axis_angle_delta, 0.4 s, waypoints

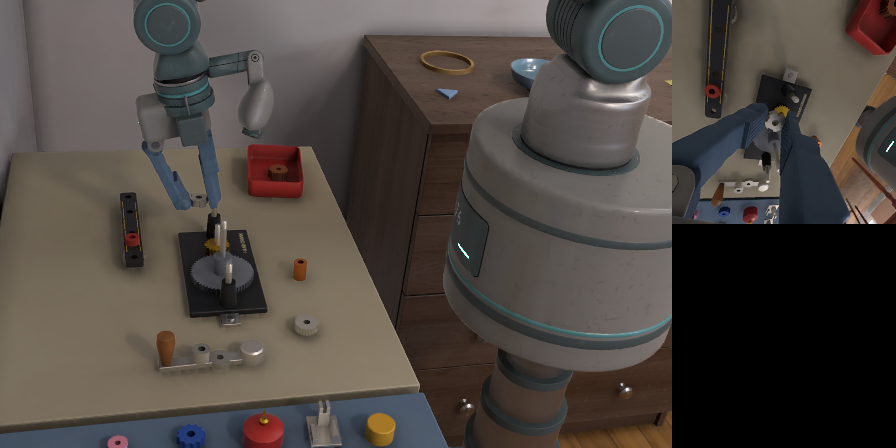R 529 28 90, -20 -3 -98, -97 -13 20, 22. Base. Camera 523 991 652, -15 -84 -52, -99 11 10

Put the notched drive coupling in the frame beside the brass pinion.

position: -2.4 1.1 -1.9; rotation: 0.10 0.93 -0.36 0.8; gripper: 1.7
base: 0.0 0.0 0.0
